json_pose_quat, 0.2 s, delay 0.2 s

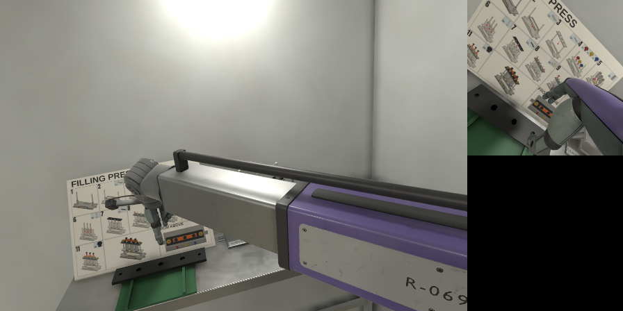R 666 510 985, 0 0 -100, 100 5 0, 72, tips 15 4 122, 24 91 123, 6 91 123, -8 32 78, -19 32 71. Base. Camera 8 356 1366, 95 -12 -29, -16 -98 -14
{"arm": {"position": [0.666, 0.510, 0.985], "rotation": [0.001, 0.689, 0.725, 0.000], "gripper": 0.072, "thumb": [0.015, 0.004, 0.122], "index": [0.024, 0.091, 0.123], "middle": [0.006, 0.091, 0.123], "ring": [-0.008, 0.032, 0.078], "little": [-0.019, 0.032, 0.071]}, "base": [0.000, 0.000, 0.000]}

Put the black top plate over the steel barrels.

{"arm": {"position": [0.661, 0.531, 0.919], "rotation": [0.000, 0.690, 0.723, -0.001], "index": [0.024, 0.092, 0.123], "middle": [0.006, 0.092, 0.123], "ring": [-0.009, 0.031, 0.078], "little": [-0.018, 0.032, 0.071]}}
